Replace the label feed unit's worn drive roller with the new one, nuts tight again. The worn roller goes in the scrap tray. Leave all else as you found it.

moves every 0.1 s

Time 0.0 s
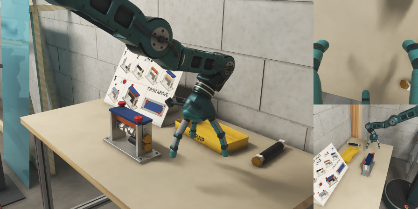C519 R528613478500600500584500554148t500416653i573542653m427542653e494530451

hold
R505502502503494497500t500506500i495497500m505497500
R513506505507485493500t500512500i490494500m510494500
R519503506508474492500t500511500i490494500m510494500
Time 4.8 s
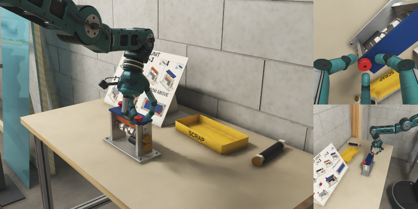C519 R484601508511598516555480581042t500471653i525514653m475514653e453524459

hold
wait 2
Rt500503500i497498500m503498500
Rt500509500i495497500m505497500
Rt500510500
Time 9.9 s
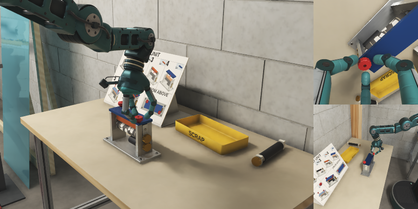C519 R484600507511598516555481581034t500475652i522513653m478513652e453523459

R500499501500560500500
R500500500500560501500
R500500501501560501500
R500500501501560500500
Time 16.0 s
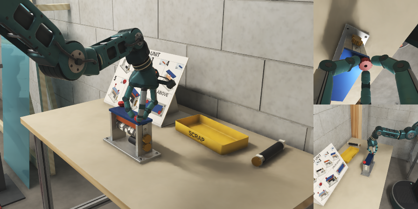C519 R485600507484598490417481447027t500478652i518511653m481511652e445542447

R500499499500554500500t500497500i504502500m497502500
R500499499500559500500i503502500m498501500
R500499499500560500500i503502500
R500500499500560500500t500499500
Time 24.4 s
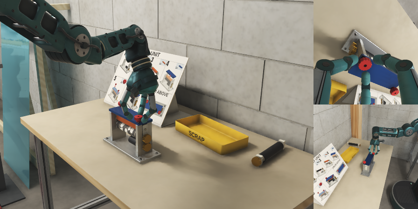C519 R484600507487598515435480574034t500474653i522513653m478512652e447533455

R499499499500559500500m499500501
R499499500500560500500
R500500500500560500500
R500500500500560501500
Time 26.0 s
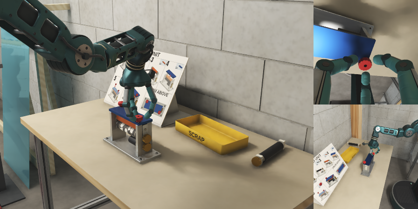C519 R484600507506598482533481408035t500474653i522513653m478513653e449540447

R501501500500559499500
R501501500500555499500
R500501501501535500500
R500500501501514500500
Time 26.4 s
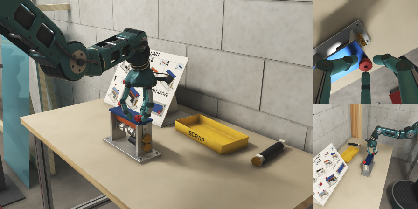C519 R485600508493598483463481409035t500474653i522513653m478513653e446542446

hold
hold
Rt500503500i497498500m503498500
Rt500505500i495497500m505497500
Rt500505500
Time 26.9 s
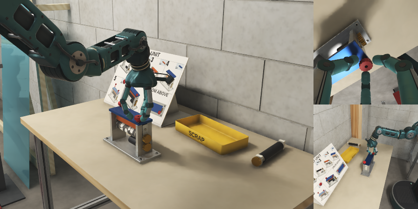C519 R485600508492598483460481410030t500477653i520511653m480512653e446542446

Rt500505500i496498500m504497500
Rt500503499i495497498m505497498
Rt500505497i492495495m509495495
R500500500499498500500t500508496i489494494m511493494
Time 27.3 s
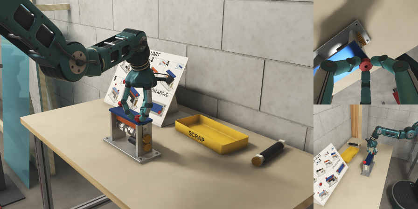C519 R485600508492598483461481410022t500480652i517510652m483510652e446542446

R499500500499486500500
R499499500500472500500t500507497
R499499499500457500500
R498500499500446500500
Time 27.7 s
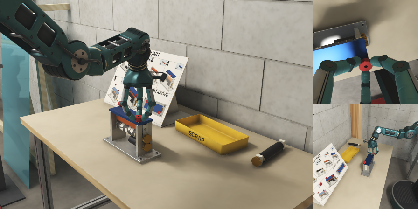C519 R484600508502598481506480402022t500481652i517510652m483510652e447542447

R498500499500441500500
R499499499500439501500
R499500498500440501500
R499500498500440500500
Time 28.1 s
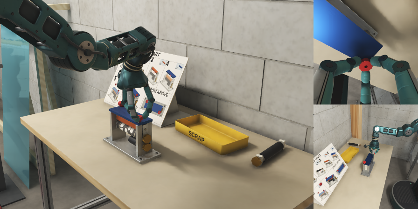C519 R484600507516598489580481443022t500481651i517510652m484509652e451537449

R500499498500440500500
R500499498499440500500
R501500498499440500500
R501500499500440500500
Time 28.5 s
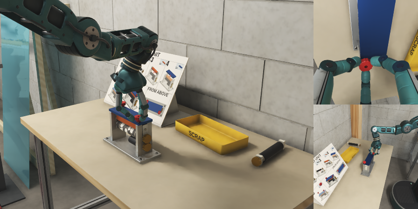C519 R484600507519598506595480525022t500481652i517510652m484509652e453530454

R501499499500441500500
R501499499500441500500
R501500499499440500500
R501500500499440500500
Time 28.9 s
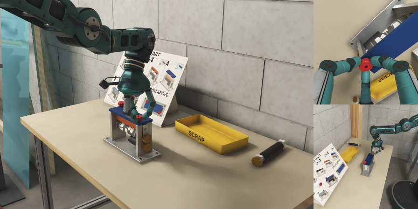C519 R484600507508598518541480589022t500481651i517510652m484510652e453525458

R501500500500439500500
R501500500500440499500
R501500501500440499500
R501500501500440500500
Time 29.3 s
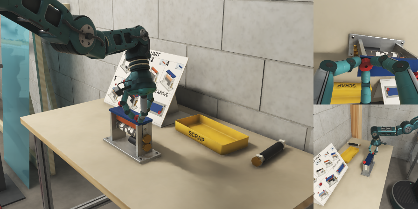C519 R485600507493598519468480593022t500481651i517510652m484510652e449529457

R501500501500440500500
R500500501500440499500
R500500501500440499500
R500500501500440500500
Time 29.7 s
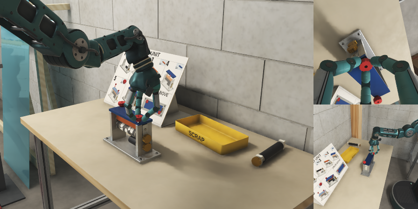C519 R485600507481598504405481524022t500481651i517510652m483510652e446536453

R499500501501440500500
R499500501501440500500
R498500501500440500500
R498500501500444500500
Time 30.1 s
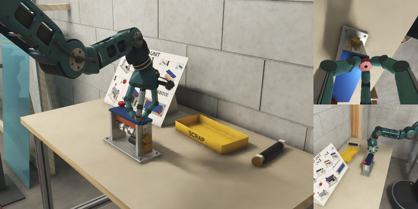C519 R485600507485598487421481442022t500481651i517510652m484509652e445541448

R499500500501464501500
R500500500501487501500i491493495m509494495
Ri491493495m509494495
R500500499500500500500i491493495m509494495
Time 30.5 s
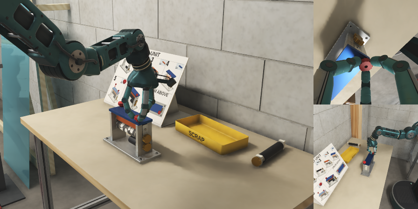C519 R485600508487598485435481426022t500481651i517510652m483510652e445542447

Ri491493495m509494495
Ri491493495m509494495
Ri491493495m509494495
Ri491493495m509494495
R499500499i491493495m509494495
Ri491493495m509494495
Ri491493495m509494495
Ri492493496m509494496
Ri492493496m509494496
Ri492493496m509494496
Rt500503499i496496498m505497498
R499499498t500499500i499500500m500500499
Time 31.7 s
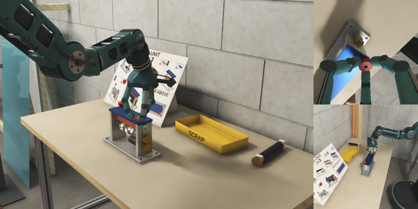C519 R485600507488598485435481426022t500481652i517510652m483510652e445542447

R500499498500507500500i501500500m499500500
R500500498500520500500t500499500i502501500m499501500
R500500498500535500500t500499500i502501500m498501500
R500499498499549500500t500498500i503502500m498501500
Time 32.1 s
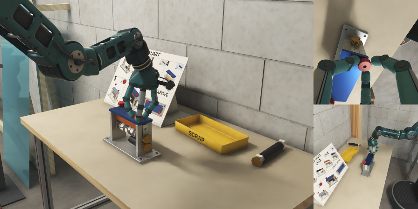C519 R484600507483598491413481455027t500477652i518511652m481511652e445542447

R500499498499557501500t500498499m498501500
R501499500500560500500t500499499
R501499500500560499500
R500499500500560499500t500501500
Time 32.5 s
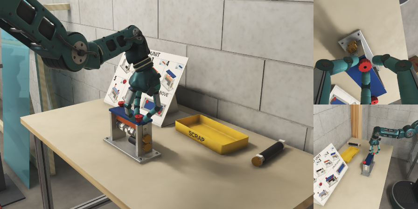C519 R484600507482598508410480538031t500476651i520512652m480512652e446538451

R499499499500560500500m499500500
R499499499500560500500i501500500
R499500500500560500500t500499501i501501500
R499500500500560501500m499501500
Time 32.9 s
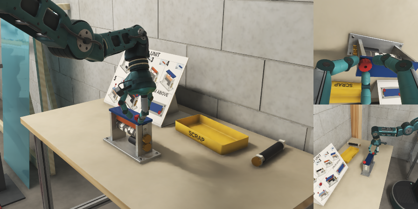C519 R484600507495598519472480594032t500476652i521512652m479512652e448532456

R499499500499560501500i501501500
R499499500499560500500t500499500
R499499500500560500500
R499500500500560500500t500499500
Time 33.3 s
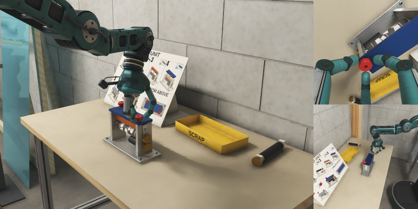C519 R484600507511598517555480581034t500475652i522513652m478513652e452527457

R500500500500560501500
R500500501500560500500
R500500501501560500500
R500500501501560500500
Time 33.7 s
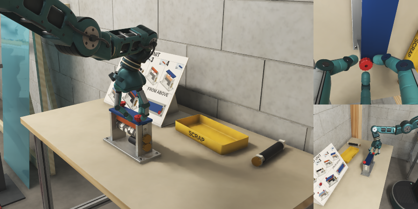C519 R484599507520598502597480510034t500474652i522513652m478513652e453530454

R501500501501560500500
R501500501500560500500
R501501500500560500500
R501501500501560500500
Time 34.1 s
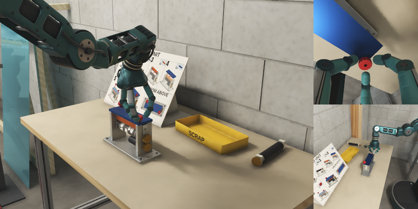C519 R484600507514598486570480431034t500474652i522513652m478513652e451536450

R501501500501560500500
R501501501501560500500
R501501501500560500500
R501501500500560500500
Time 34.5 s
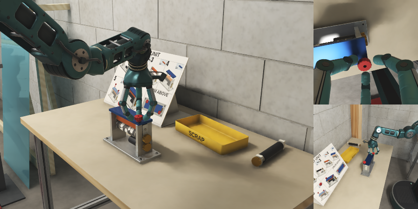C519 R485600507498598480491480402034t500474652i522513652m478513652e448541447

R501500500501546499500
R499501500501523499500
hold
hold
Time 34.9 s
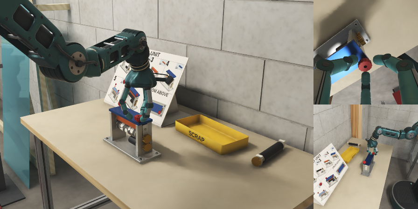C519 R484600507493598483461481410034t500474652i522513652m478513652e446543446

hold
Rt500505500i496498500m504498500
hold
Rt500505500m504498500
Rt500499500i496498500m504498500
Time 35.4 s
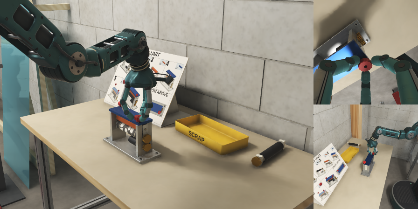C519 R484600507493598482461481410026t500478653i518510652m482510652e446543446

Rt500503499i498499499m503498499
Rt500506497i494496497m506496497
Rt500510496i491495495m509495495
hold
R500499500499493500500i491495496m509495496
R499499500499480500500
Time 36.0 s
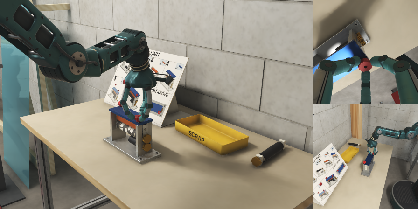C519 R484600507494598482465481409022t500479652i517510651m484509651e446542446

R499499500500465501500
R499499499500451501500
R498499499500443500500
R498499499500440500500
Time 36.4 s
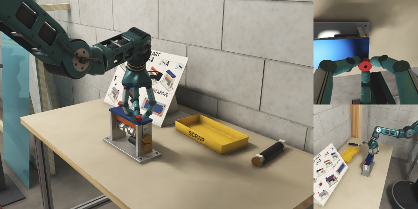C519 R484600507506598481527480406022t500479652i517510651m484509652e448541447

R499499499500440501500
R499499499500440501500
R499499498500440500500
R499499498500440500500
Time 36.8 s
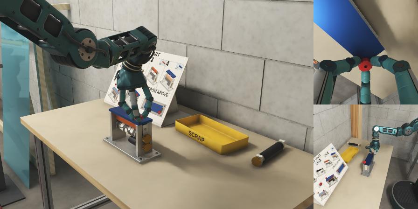C519 R484600507518598491585480452022t500480652i517510652m484509652e451535450

R499499498499440500500
R499499498499440500500
R500499498499440500500
R500499498499440501500
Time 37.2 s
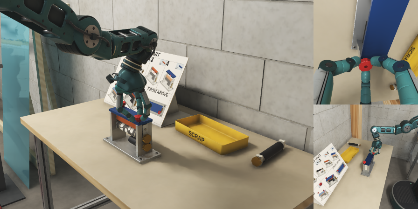C519 R484600507518598510587480545022t500480652i517510652m484509652e453528455

R500499499499440500500
R500499499500440500500
R501499499500440500500
R501499499500440500500
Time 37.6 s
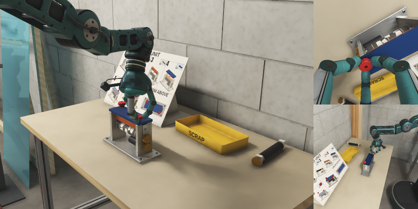C519 R484600507503598520521480596022t500480652i517510652m484509652e452526458

R501499500500440499500
R501499500500440499500
R501499500500440499500
R501499501501440499500
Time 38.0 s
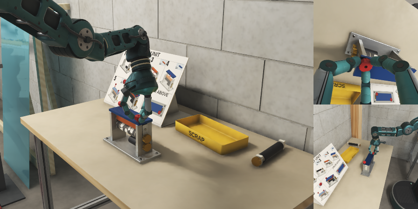C519 R484600507487598515440480577022t500480652i516509652m483510652e448532455

R501499501501439500500
R500499501501439500500
R500500502501440499500
R500500502502440499500
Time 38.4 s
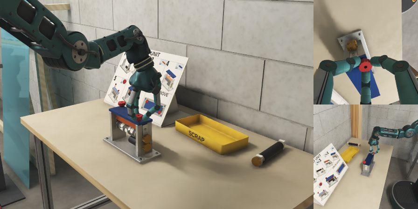C519 R484600507480598501403480514022t500480652i516509651m484510652e445538451

R499500502502439500500
R499500502502440500500
R500500502502453500500
R500500501502476500500
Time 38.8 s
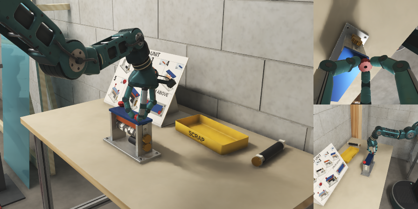C519 R485600507487598485431480431022t500480652i516509651m484509652e445542448

hold
hold
hold
hold
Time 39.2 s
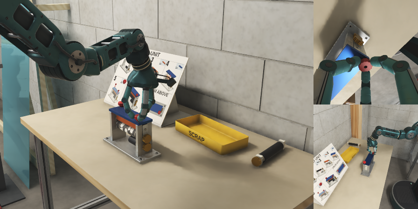C519 R485600507487598485435481426022t500480652i516509651m484509652e445542447

hold
R500499502
hold
hold
R500500501500500500500
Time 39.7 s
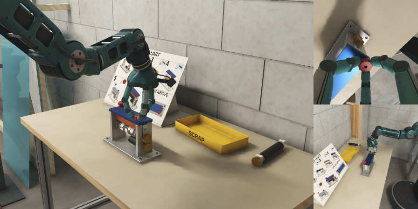C519 R485600507487598485435480427022t500480652i516509652m484509652e445542447

hold
R500498501
R500491499500501500500
R500485495500503500500
R501487483499508500500
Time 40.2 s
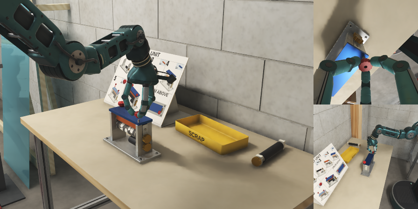C519 R485596507487598486434481428022t500480652i516509652m484509652e445542447

R502494470499514499500
R503511462499518499500
R502529461499518500500
R501543465499517501500
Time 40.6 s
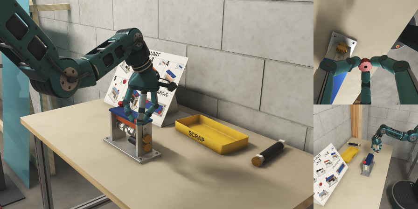C519 R485598495485598488420481443022t500480652i516509652m484509652e442551437

R501549471500515500500m509494495
R500551475500513500500
R499548478500511500500
R499541483500509500500
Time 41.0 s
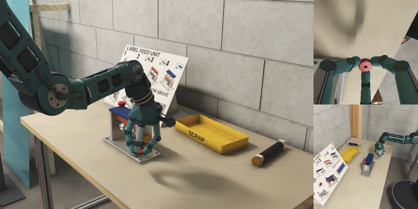C519 R485621482482598491409480463022t500480652i516509652m484509652e439556428

R499533488501506500500
R500524494501503500500
R500518498
R500509500
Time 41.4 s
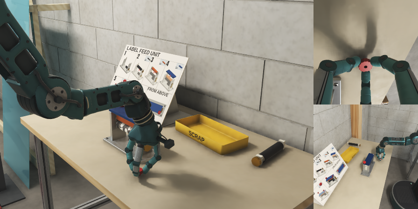C519 R485633478481598493408480468022t500480652i516509652m484509652e439557427

hold
hold
Rt500505498i493496496m507496496
R500500500t500502499i498499499m502499499
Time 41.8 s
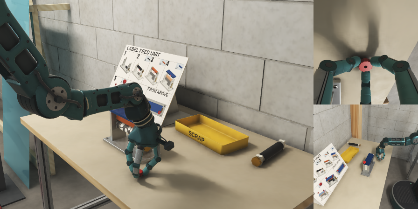C519 R485633478481598493407480468022t500480652i516509651m484509651e439557427

Rt500499500i501500500m499500500
Rt500499500i501501500m499501500
Rt500498500i502501500m499501500
Rt500497500i502501500m498501500
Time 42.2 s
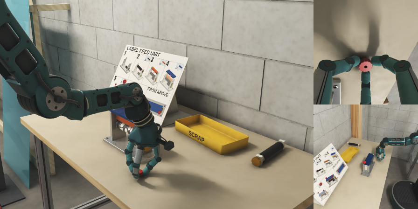C519 R485633478481598493407480468026t500478652i518510652m482510652e439557427

Rt500494500i505503500m494503500
Rt500492500i506503500m494504500
Rt500491501i505503501
Rt500492501m497502501
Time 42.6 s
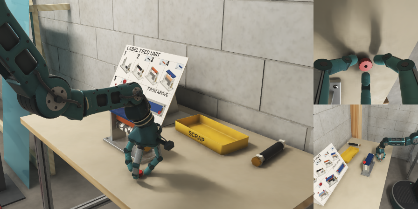C519 R485633478481598493407480468038t500472651i523514652m477513652e439557427

hold
Rt500495501
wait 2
R499491501500501500500t500496502
R497480503500504500500
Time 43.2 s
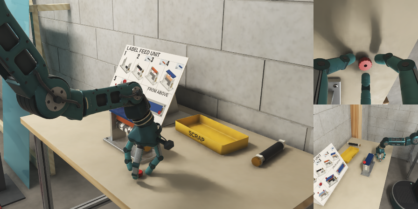C519 R485633478481598493407480468043t500468652i525514653m475514653e439557427

R489472511500510499500t500502501
R480469519500516499500t500505499
R472466527499522499500
R467463534499527499500
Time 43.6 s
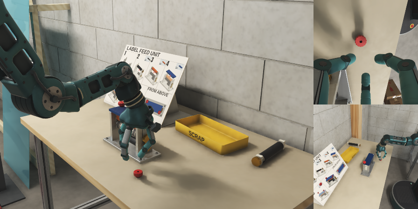C519 R479621484482598497403482485042t500469653i525514653m475514653e435557430

R465463539499528500500
R465464541499526501500
R466465543500524501500
R466465544500522501500
